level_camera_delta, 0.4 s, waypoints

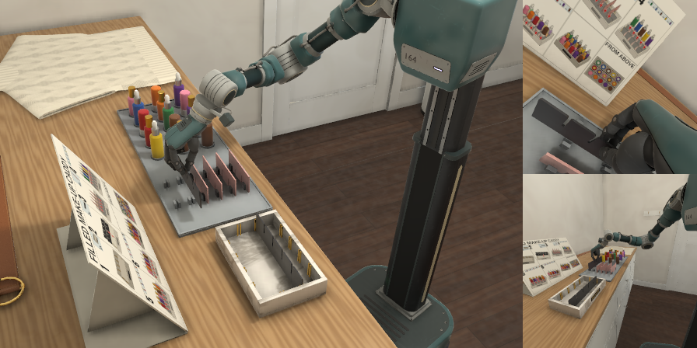R -182 821 1122, 0 100 0, -91 0 -42, 0, tips 15 41 124, 24 54 125, 6 55 125, -10 40 63, -21 39 56. Base. Camera 913, 1 60 80, 100 -2 0

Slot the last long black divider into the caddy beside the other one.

R548458436500500500500t501509497i499495498m500496498r500500496l500500497 B499499500
